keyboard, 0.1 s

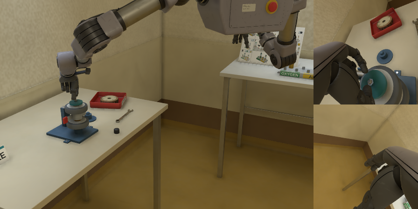R 450 412 1908, 0 100 0, -33 0 94, 96, tips 15 -12 123, 26 105 124, 5 106 125, -16 106 122, -40 102 103. L -360 559 1476, 0 100 0, 19 0 -98, 12, tips 15 -27 108, 23 -66 110, 5 -43 74, -11 -40 66, -27 -38 59. Base. Camera 737, 0 37 93, 100 0 0

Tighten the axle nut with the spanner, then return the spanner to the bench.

L> d4 r2 w5 q1 x1
